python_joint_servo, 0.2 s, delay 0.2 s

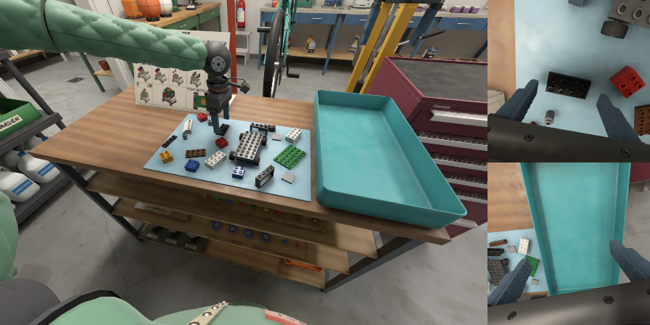R joints 120 52 -96 100 -69 104 -131, 737 -306 295, 0 0 -100, 0 -100 0, 110. L joints 117 42 -117 115 104 -75 -34, 690 150 41, -1 1 -100, -98 19 1, 83. Torso joints 506. Camera 143 7 416, 69 8 -72, 11 -99 0
right.servo_j([2.089, 0.911, -1.679, 1.748, -1.208, 1.807, -2.278])
right.gripper.move(0.110)
left.servo_j([2.034, 0.736, -2.039, 2.015, 1.815, -1.306, -0.593])
left.gripper.move(0.083)
torso.move(0.506)

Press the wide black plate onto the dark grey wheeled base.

right.servo_j([2.089, 0.912, -1.679, 1.750, -1.207, 1.807, -2.277])
left.servo_j([2.030, 0.733, -2.037, 2.014, 1.810, -1.300, -0.588])
